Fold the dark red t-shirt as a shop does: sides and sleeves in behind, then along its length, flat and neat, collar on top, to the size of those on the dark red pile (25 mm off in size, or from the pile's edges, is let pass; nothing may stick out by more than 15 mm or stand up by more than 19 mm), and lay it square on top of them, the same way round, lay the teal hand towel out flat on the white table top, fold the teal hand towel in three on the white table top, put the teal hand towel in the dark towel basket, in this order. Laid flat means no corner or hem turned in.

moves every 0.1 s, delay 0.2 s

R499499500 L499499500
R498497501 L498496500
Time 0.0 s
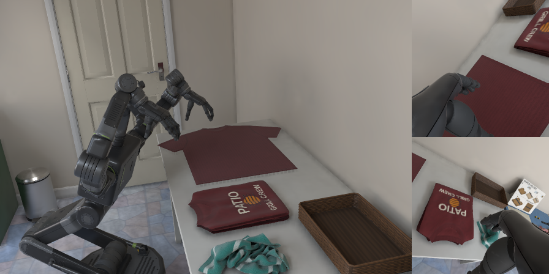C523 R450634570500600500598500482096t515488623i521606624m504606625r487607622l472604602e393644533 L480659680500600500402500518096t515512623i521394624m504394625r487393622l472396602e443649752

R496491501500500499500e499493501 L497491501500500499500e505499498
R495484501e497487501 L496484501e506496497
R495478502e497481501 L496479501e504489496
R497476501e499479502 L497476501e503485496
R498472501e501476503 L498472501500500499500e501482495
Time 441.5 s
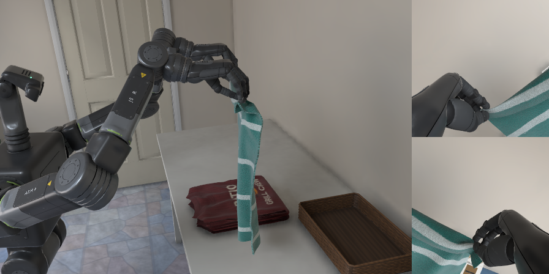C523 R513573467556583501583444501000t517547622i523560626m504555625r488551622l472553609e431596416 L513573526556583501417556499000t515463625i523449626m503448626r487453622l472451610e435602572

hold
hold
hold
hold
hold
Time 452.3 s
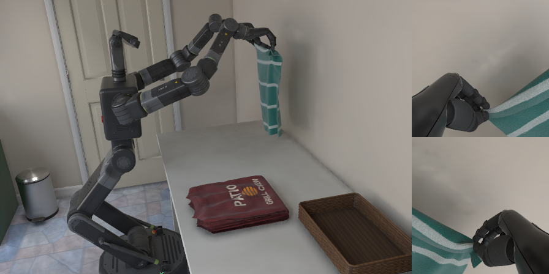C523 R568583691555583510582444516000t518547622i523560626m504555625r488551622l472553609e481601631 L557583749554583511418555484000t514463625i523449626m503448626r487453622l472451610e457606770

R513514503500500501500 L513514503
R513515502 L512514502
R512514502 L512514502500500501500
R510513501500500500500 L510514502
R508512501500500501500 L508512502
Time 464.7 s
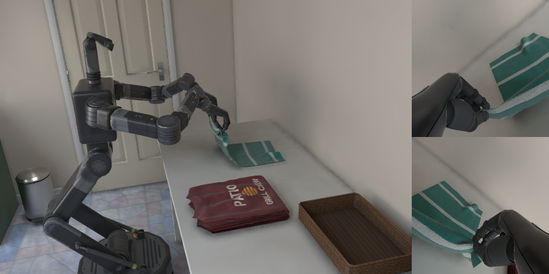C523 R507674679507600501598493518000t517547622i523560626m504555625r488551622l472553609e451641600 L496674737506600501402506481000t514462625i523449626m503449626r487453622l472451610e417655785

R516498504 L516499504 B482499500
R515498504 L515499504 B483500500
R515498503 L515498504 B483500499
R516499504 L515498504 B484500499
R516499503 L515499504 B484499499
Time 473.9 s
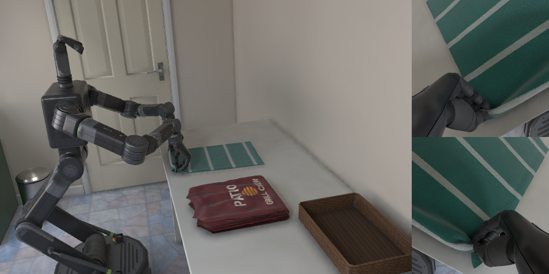C523 R450717669456590491588545517000t517547622i523559626m504554624r488551622l472553609e417659596 L439717727456589491412455483000t514462625i523450626m503449625r487453622l472451610e377673777

hold
hold
R497500500500500498500 L499497500501500499500
R496498500500500497500 L498495500501500498500
R496497499500500497500 L497494500501500497500
R496496499500501497500 L497495500501500497500
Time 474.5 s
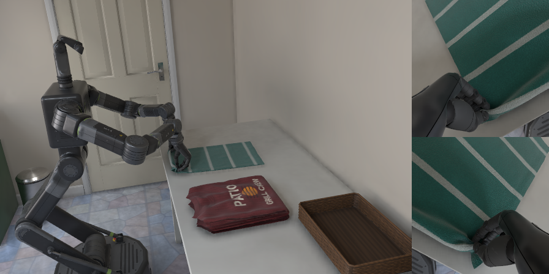C523 R450717669456590492588544517000t517547622i523559626m504554624r488551622l472553609e417659596 L439717727456589491412455483000t514462625i523450626m503449625r487453622l472451610e377673777

hold
R498498499500500499500 L499498500500500499500
hold
hold
R499497500501500498500t502522488m501493497 L498497500500500498500t505467485
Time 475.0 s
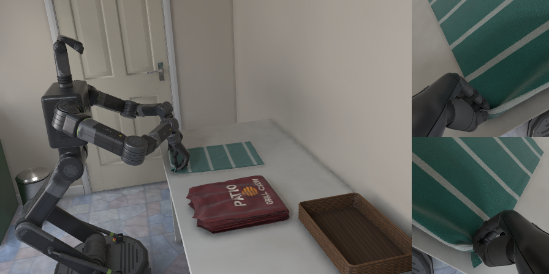C523 R449716669460591492590541517000t517547622i523559626m504554624r488551622l472553609e416659595 L438716727460591492411459482000t514462625i523450626m503449625r487453622l472451610e377673778

R498494500501500496500t500511494i497489495m501499499r499506500l499505501 L496494499501500496500t504478491i497509496m501501498r499494500l499494501
R496490500501499494500t499490501i498504499m500511501r499514501l499513501 L495490499501500495500t502501498i498491500m501487500r499483501l498482501
R495487500501499493500t498474502i498514499m500514500r500518500l500521500 L494487499501500493500t501517500i499480500m501482500r498475500l499476500
R495484499502500492500t498471503i499515500m500520501r500518500l501515500 L495484499501500492500t502521500i499478499r500480500l501481499
R496482499502500492500m500513500 L495482499501500492500t501519501i499482499m500486500r502489499
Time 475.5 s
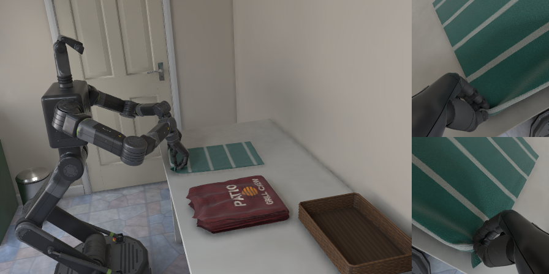C523 R449714669465593493592536518000t517546621i522560626m504556624r487556622l471558610e416658593 L437714727464593493409463482000t513461624i522447626m504445625r487447622l471444611e375673780

R496481499501500492500t500492500i500504500m500507500l501506499 L495481500502500492500t500508500i499493499m500492500r502495499l501494499
R495481499501500492500t500499500m500501500e499492493 L495481499502500491500t500502500i500499500m500496500
R494482499501500492500e499492493 L495482499501500492500t500499500
R494482499501500493500e499493494 L495482499501500493500
R494482500501500493500e499496494 L495482499501500493500
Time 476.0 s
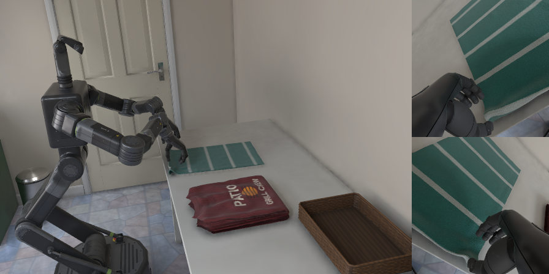C523 R447705669478598496596522519041t515519624i521574625m504575625r487574622l473576609e415655589 L436705727478598496404478481042t515482624i521425625m504425625r488426621l472423609e373671783

R495481499501500493500e500493495 L495481499501501493500
R494482499501500493500e500493495 L494482499501500494500
R494482499501500494500e499495495 L494482499501500494500
R494484499501500494500 L493484499501500494500
R494486499501500495500 L494486500501500494500
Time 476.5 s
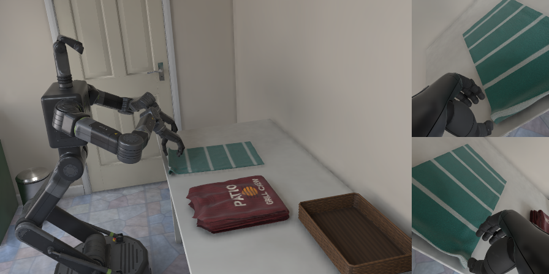C523 R445696668492600498598509519040t515519624i521574625m504575625r487574622l473577609e414652586 L434696726491600498402491481040t515481624i521426625m504426625r488425621l472423609e372669786

R495489500501500496500 L496489499501500496500
R497492500501500497500 L497492499
L498496499500500499500
R499498499 L499498500
hold
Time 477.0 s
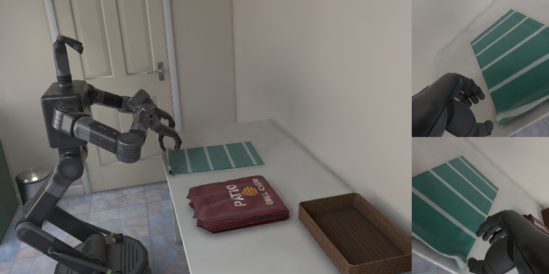C523 R443690668500600500598500519040t515519624i521574625m504574625r487574622l473577609e414651584 L432690726499600500402499481040t515481624i521426625m504426625r488425621l472423609e372668787

hold
R504499501t500497500i500503500m500503500r500503500l500503500 L504499499t500503500i500497500m500497500r500497500l501498500
R510499502t500492500i500509500m500508500r500509500l500505500 L510499499t500509500i500492500m500492500r500492500l501493500e506496498
R516500503500501500500t500486500i500514500m500514500r501513500l500510500 L518500498500501499500t500514500i500487500m500486500r500486500l500487500
R520501504t500483500i500517500m500516500r501515500l500516498 L524501498t500517500i500483500m500483500r500484500l500485498
